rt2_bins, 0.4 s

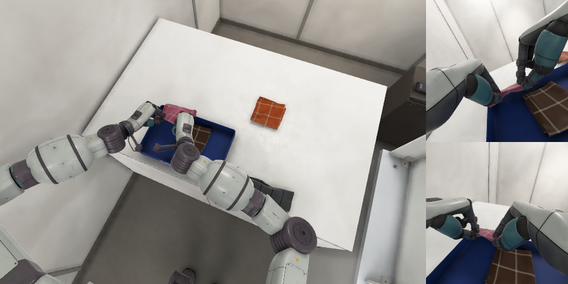R 728 376 926, 20 54 -82, 95 8 29, 0, tips 18 45 153, 25 62 154, 9 56 79. L 730 460 913, 45 -17 -88, -89 -6 -45, 0, tips 21 -48 155, 25 -66 155, 9 -56 79. Base. Camera 419 6 1847, 30 20 -93, 45 -89 -4

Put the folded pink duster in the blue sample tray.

0 117 127 126 128 128 128 255 128 128 128 128 128 128 128 128 128 116 127 128 128 133 128 255 128 128 128 128 128 128 128 128 128 128 128 128
